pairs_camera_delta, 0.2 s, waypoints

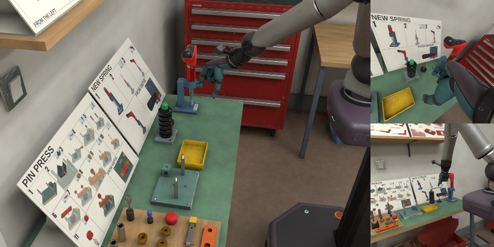R 77 -118 1296, -29 87 41, -52 -50 69, 41, tips 15 8 124, 15 85 125, 6 43 74, -10 40 66, -21 39 59. Camera 895, 0 -81 -59

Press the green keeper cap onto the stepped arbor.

done
